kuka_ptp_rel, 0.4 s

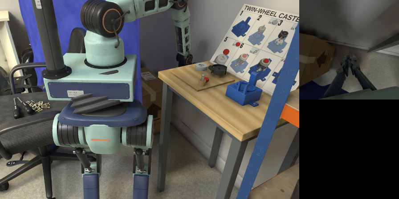R joints 45 79 5 81 3 -2 -14, 506 -403 549, 32 -21 -92, -56 -83 -1, 6. Torso joints 311. Base. Camera -733 -148 1250, 85 -1 -52, 0 -100 2

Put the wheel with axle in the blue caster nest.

PTP_REL {A1 3.48, A2 -12.56, A3 -0.13, A4 8.00, A5 -0.69, A6 6.92, A7 -0.36}
GRIP(0.4)
